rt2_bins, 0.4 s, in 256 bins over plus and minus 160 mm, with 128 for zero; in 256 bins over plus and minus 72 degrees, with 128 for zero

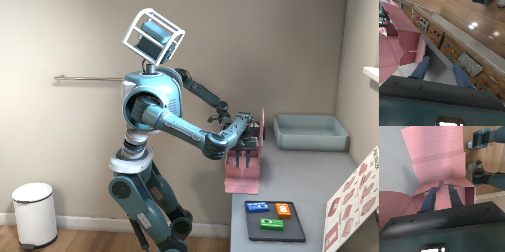R 436 -46 873, 0 1 -100, -100 -1 0, 31. L 372 332 839, 22 -66 -71, -16 70 -70, 59. Base. Camera 389 -1756 1599, -10 95 -31, 99 11 0

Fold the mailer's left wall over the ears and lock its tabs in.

0 128 128 128 128 128 128 181 166 98 164 134 115 123 89 128 128 128
